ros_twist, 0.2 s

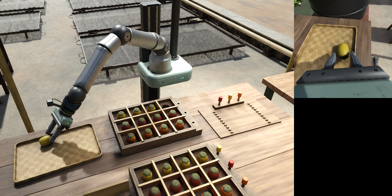R 430 -710 42, 18 -68 -71, -97 -25 0, 46. Base. Camera 1298 -570 802, -75 29 -59, 36 93 -1

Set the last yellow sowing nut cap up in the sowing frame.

twist: {linear: {x: 0.009, y: -0.014, z: -0.053}, angular: {x: 0.00, y: 0.00, z: 0.00}}
gripper: {position: 0.046}
cmd_vel: {linear: {x: 0.000, y: 0.000}, angular: {z: 0.00}}
